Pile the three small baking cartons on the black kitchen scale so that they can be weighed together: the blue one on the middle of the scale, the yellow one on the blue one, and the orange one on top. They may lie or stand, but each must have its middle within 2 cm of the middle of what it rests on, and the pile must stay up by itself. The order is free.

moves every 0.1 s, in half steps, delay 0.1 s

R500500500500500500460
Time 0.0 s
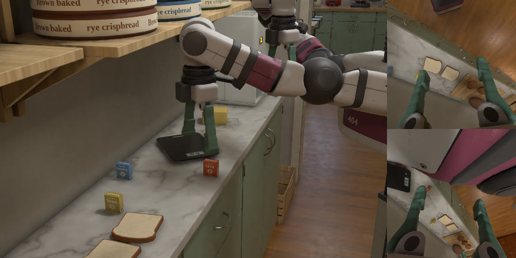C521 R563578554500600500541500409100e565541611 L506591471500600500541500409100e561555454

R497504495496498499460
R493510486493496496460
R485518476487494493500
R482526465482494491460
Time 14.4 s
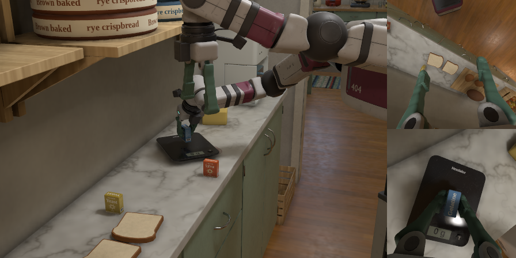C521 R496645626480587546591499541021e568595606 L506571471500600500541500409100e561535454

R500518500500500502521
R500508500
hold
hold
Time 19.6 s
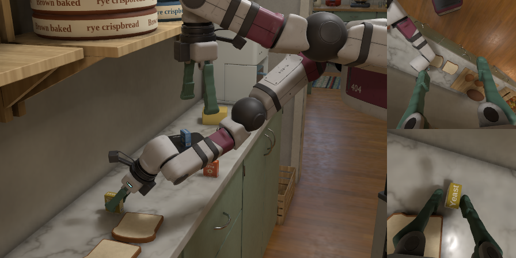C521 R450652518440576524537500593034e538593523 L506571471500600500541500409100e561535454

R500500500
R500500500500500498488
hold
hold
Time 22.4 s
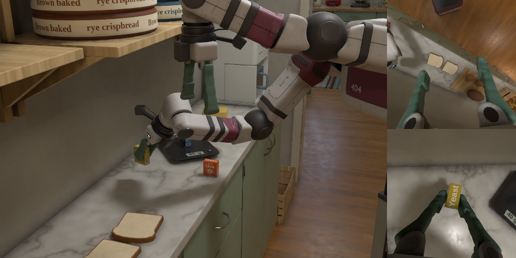C521 R466635563450577540565502576021e549611553 L506571471500600500541500409100e561535454

R541486593500520500500
R541484593500518500500
R541484593500518498500
R543484593500520498500
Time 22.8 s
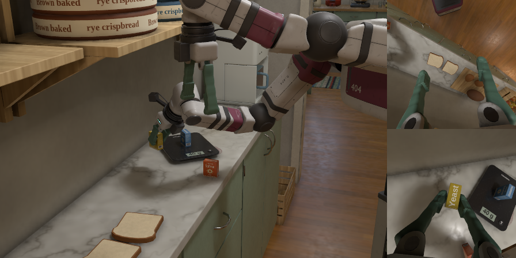C521 R475632583456577547575503566021e553611570 L506571471500600500541500409100e561535454

R543482591502520500500
R544482589502520500500
R546486590502520499500
R546492588502518499500
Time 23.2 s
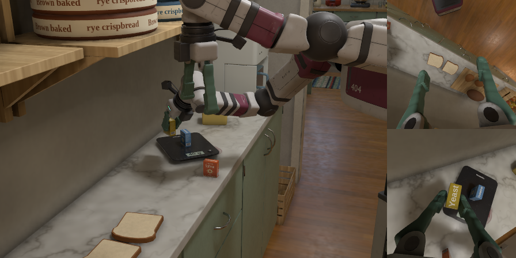C521 R485628604464577553584502554021e559606589 L506571471500600500541500409100e561535454

R542498579502516499500
R537502565500514498500
R528502546500510498500
R519504530500508498500
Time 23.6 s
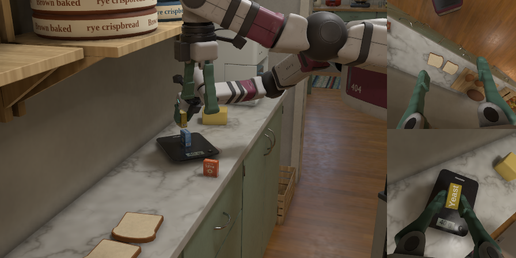C521 R494628620472577558590500544021e567596605 L506571471500600500541500409100e561535454

R512504517
R506502510502502500500
R503500503
hold
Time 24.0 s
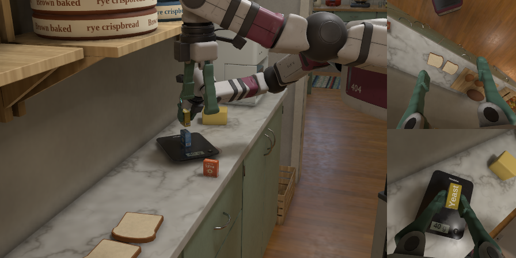C521 R496629624474576559591500541021e569593609 L506571471500600500541500409100e561535454

hold
hold
R500518500
R500534500
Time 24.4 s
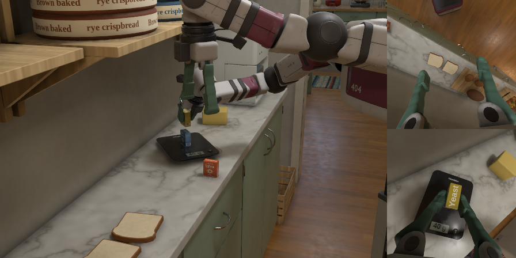C521 R497629624474576559591500541021e570593609 L506571471500600500541500409100e561535454

R500530500
R500518498500500500521
hold
hold
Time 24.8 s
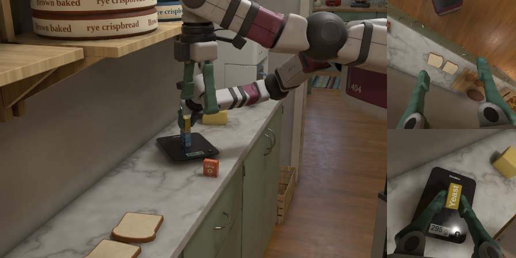C521 R497635624474576560591500541021e570597605 L506571471500600500541500409100e561535454

hold
hold
hold
R500500500
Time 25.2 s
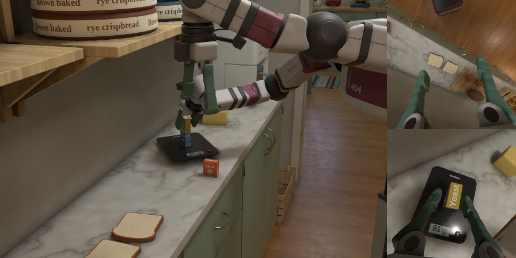C521 R497635624474576559591500541042e570598605 L506571471500600500541500409100e561535454

hold
hold
hold
R503486497
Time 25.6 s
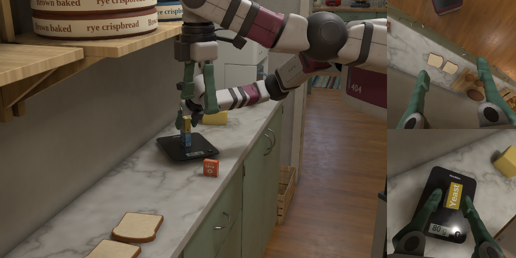C521 R497635624474576559591500541042e570598605 L506571471500600500541500409100e561535454

R504470491
R508454485
R510444478502496500503
R514448462506486500503
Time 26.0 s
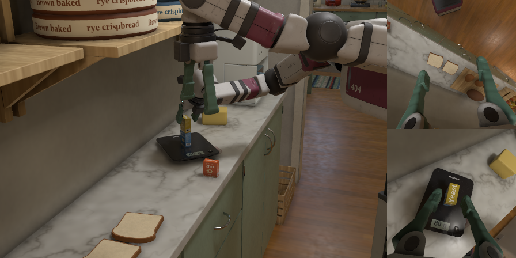C521 R498628621473576559591500541042e570594608 L506571471500600500541500409100e561535454

R519462449509476496503
R525486432507470496500
R530510421503468497500
R531524419500468498500
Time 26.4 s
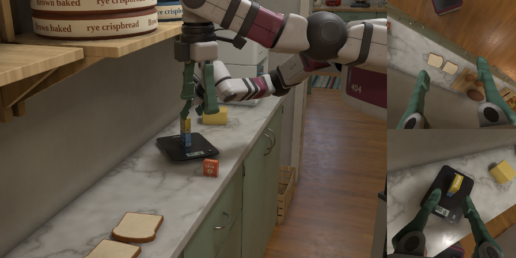C521 R502622608463574557581496558045e572595608 L506571471500600500541500409100e561535454

R532528421498468500500
R533530424496468499500
R533530424496468499500
R533528424496468501500
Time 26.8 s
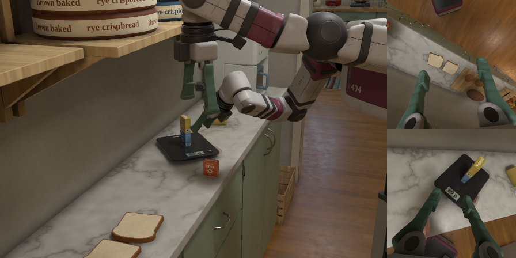C521 R509628591451575545564496576045e582612594 L506571471500600500541500409100e561535454

R533528426496468501500
R529524433496470499500
R527520443496476499500
R519514457496482499500
